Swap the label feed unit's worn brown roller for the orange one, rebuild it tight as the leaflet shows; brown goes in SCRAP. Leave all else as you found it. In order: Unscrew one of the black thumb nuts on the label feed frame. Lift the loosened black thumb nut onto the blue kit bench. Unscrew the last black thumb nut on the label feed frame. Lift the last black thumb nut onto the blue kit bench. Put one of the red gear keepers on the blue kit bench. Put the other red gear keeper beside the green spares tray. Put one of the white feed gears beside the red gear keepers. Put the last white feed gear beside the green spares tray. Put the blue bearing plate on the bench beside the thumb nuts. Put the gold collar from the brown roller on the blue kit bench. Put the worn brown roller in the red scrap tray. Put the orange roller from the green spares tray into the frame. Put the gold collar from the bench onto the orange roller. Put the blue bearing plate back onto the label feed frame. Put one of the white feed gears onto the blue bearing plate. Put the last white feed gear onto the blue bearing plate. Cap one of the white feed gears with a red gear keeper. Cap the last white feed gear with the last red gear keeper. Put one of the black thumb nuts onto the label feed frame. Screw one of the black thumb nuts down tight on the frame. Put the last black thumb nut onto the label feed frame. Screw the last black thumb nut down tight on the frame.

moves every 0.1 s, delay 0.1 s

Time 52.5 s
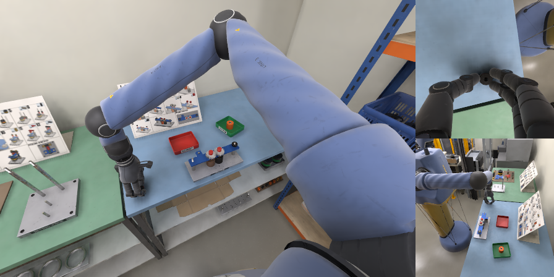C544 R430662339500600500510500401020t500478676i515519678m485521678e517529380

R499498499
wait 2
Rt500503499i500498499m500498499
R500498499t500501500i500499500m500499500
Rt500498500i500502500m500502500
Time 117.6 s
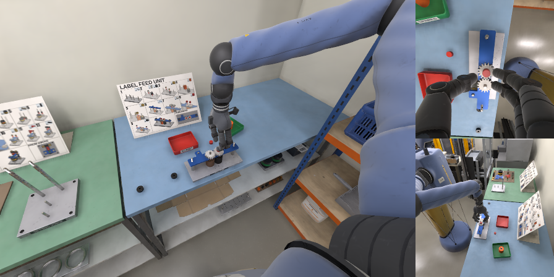C544 R514631378500600500544500410030t500473677i515526678m485526678e615511368

hold
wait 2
R499507499
R499514498e498507503
R499516498
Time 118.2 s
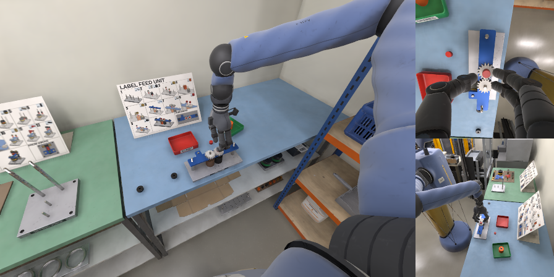C544 R514634378500600500544500410030t500473677i515526678m485526678e615512368

R500512499
R500507499
hold
hold
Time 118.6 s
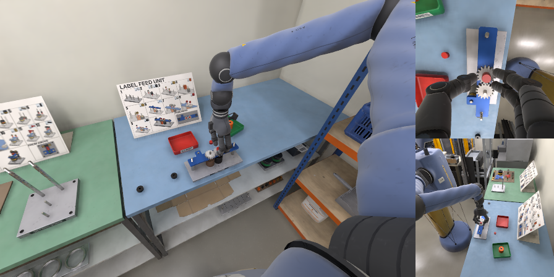C544 R514638377500600500544500410030t500473677i515526678m485526678e614514369

hold
Rt500509500i500492500m500493500
R499499499t500512500i500489500m500489500
Ri500489500m500489500
Ri500495500m500496500
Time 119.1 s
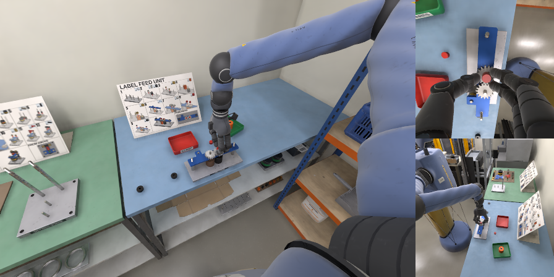C544 R514638378500600500544500410015t500482677i515518678m485519678e614514369

Rt500501500i500499500m500501500
R499499498t500506497i500496498m500497499
Rt500511495i500492496m500493497
Rt500515493i500489495m500490496
hold
